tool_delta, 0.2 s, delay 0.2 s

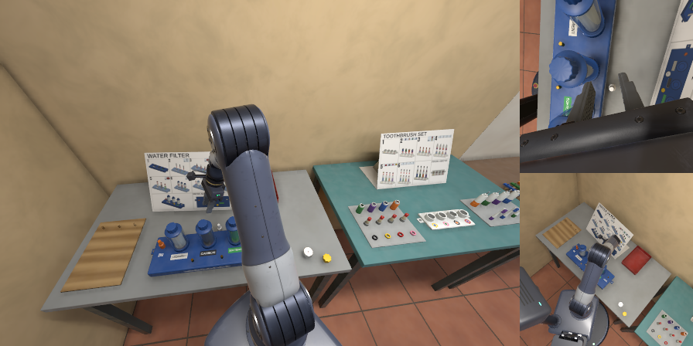R -212 611 477, -33 92 -20, -50 1 87, 36. Base. Camera 791, 0 67 74, 100 0 0

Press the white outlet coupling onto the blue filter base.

R477498525514501468500 B500500500
